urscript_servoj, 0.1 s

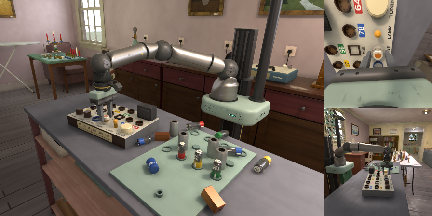R joints 41 72 70 55 117 -84 -95, 700 -182 86, 0 2 -100, 97 26 0, 40. Torso joints 476. Base. Camera 1118 555 460, -67 -65 -37, -70 71 2
servoj([0.7132, 1.2653, 1.2172, 0.9610, 2.0413, -1.4721, -1.6661])
rq_move(161)
set_torso([0.476])
set_base([0.000, 0.000, 0.0000])

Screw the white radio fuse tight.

servoj([0.7173, 1.2790, 1.2512, 0.9672, 1.9967, -1.4883, -2.0865])
